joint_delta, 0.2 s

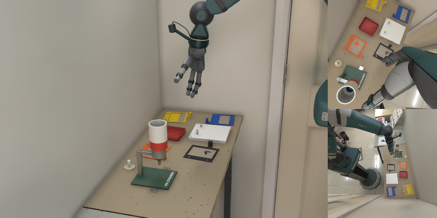R joints -25 23 102 48 120, 537 251 302, 13 64 -76, 0 -77 -64, 96, tips 15 -12 123, 23 106 124, 6 106 125. Torso joints 776. Camera -66 1324 743, 50 -78 -39, -85 -52 -4

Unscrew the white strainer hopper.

R449586386558640500t500500500i500500500m500500500
